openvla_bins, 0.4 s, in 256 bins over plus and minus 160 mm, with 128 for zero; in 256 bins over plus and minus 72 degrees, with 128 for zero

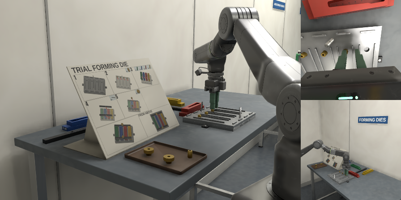R 283 26 1379, 0 98 21, 59 -17 79, 21. Base. Camera 358, 0 -98 -21

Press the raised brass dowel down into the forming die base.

127 126 124 128 128 128 50 128 128 128
